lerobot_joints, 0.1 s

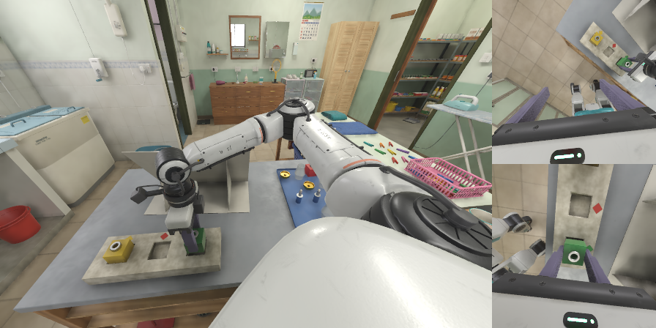R joints 98 47 -105 114 -89 79 23, 413 -191 84, 0 0 -100, 69 -72 0, 50. L joints 141 23 -111 83 -45 98 -126, 426 112 391, 0 0 -100, 0 -100 0, 128. Torso joints 368. Base. Head -52 34. Camera 125 -69 535, 51 -65 -57, -78 -62 0
{"right_j1.pos": 97.6, "right_j2.pos": 46.7, "right_j3.pos": -104.7, "right_j4.pos": 113.8, "right_j5.pos": -89.0, "right_j6.pos": 79.5, "right_j7.pos": 22.5, "right_grip.pos": 39, "left_j1.pos": 140.6, "left_j2.pos": 22.6, "left_j3.pos": -111.2, "left_j4.pos": 82.6, "left_j5.pos": -44.9, "left_j6.pos": 98.0, "left_j7.pos": -125.7, "left_grip.pos": 100, "t1.pos": 367.5, "forward.pos": 0.0, "left.pos": 0.0, "turn_left.pos": 0.0, "pan.pos": -51.6, "tilt.pos": 34.4}

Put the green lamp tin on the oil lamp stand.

{"right_j1.pos": 97.2, "right_j2.pos": 46.6, "right_j3.pos": -104.9, "right_j4.pos": 113.7, "right_j5.pos": -89.4, "right_j6.pos": 79.1, "right_j7.pos": 22.0, "right_grip.pos": 33, "left_j1.pos": 140.6, "left_j2.pos": 22.6, "left_j3.pos": -111.2, "left_j4.pos": 82.6, "left_j5.pos": -44.9, "left_j6.pos": 98.0, "left_j7.pos": -125.7, "left_grip.pos": 100, "t1.pos": 367.6, "forward.pos": 0.0, "left.pos": 0.0, "turn_left.pos": 0.0, "pan.pos": -51.5, "tilt.pos": 34.4}
